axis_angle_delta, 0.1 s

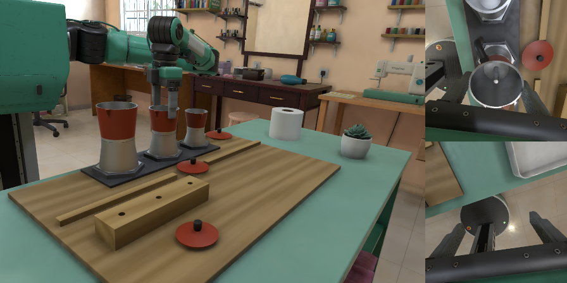R 380 -197 267, 1 0 -100, 0 -100 0, 110. L 404 316 153, 0 0 -100, 99 -10 0, 81. Base. Camera 1099 -144 337, -69 65 -31, 67 74 6

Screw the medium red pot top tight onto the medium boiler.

right position: 0.0 0.0 0.0
left position: 0.0 0.0 -0.1; rotation: 0.00 0.00 -1.00 26.5; gripper: 7.2
base: 0.0 0.0 0.0
